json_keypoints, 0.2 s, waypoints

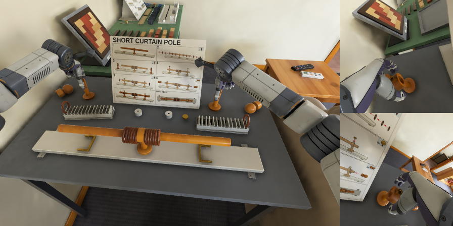R 718 -151 93, 0 0 -100, 95 -32 0, 66, tips 15 6 125, 24 88 126, 6 87 125, -10 40 66, -22 39 60. L 734 483 93, 0 0 -100, -88 -48 0, 66, tips 15 -7 125, 23 -87 126, 6 -88 125, -10 -40 66, -21 -39 60. Base. Camera 130 8 559, 69 7 -72, 10 -100 0
{"right": {"points": [718.3, -150.6, 213.1, 677.6, -136.6, 93.1, 759.0, -164.5, 93.1], "thumb": [15.0, 6.5, 124.5], "index": [23.6, 87.6, 125.6], "middle": [6.2, 87.4, 125.2], "ring": [-10.3, 39.8, 66.2], "little": [-21.7, 38.6, 59.5]}, "left": {"points": [733.7, 482.5, 213.4, 696.5, 462.1, 93.3, 772.0, 502.9, 93.6], "thumb": [15.0, -6.7, 124.8], "index": [23.4, -87.5, 125.7], "middle": [6.0, -87.6, 125.4], "ring": [-10.0, -40.2, 66.0], "little": [-21.4, -39.4, 59.6]}, "base": [0.0, 0.0, 0.000]}

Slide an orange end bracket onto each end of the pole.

{"right": {"points": [718.2, -150.4, 211.1, 677.7, -136.4, 91.0, 759.0, -164.3, 91.1], "thumb": [15.1, 5.9, 124.5], "index": [23.6, 87.4, 125.7], "middle": [6.0, 86.6, 125.2], "ring": [-9.7, 40.0, 66.0], "little": [-21.6, 39.3, 58.8]}, "left": {"points": [733.6, 482.9, 211.2, 696.1, 462.3, 91.0, 772.2, 503.5, 91.4], "thumb": [15.1, -5.9, 125.1], "index": [23.4, -87.7, 125.7], "middle": [6.0, -87.8, 125.5], "ring": [-10.2, -40.3, 66.1], "little": [-21.2, -38.9, 59.9]}, "base": [-0.1, 0.0, 0.000]}
